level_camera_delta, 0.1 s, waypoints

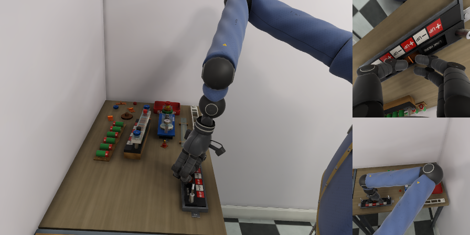R 81 586 754, -19 98 0, -56 -11 -82, 13, tips 0 -19 158, 15 17 160, -15 16 160. Base. Camera 611, 3 45 89, 100 -8 0

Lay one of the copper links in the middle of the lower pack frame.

R500496500500501499504t500496501i500503500m500504501
